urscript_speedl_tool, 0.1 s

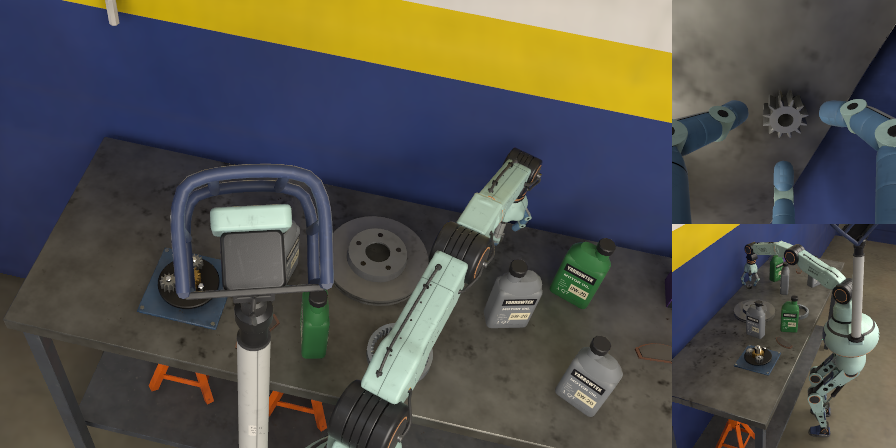R 532 1610 1265, 5 100 8, 37 -9 92, 63, tips 0 -40 146, 34 20 146, -34 19 147. Base. Camera 2534, 6 79 61, 100 -7 0

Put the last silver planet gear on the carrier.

speedl(in_tool([0.012, -0.003, 0.066, 0.01, -0.01, 0.10]), a=5)
rq_move(156)
set_thumb([0.000, 0.015, 0.000])
set_index([-0.014, -0.008, 0.000])
set_middle([0.019, -0.005, 0.000])
set_base([0.000, 0.000, 0.00])
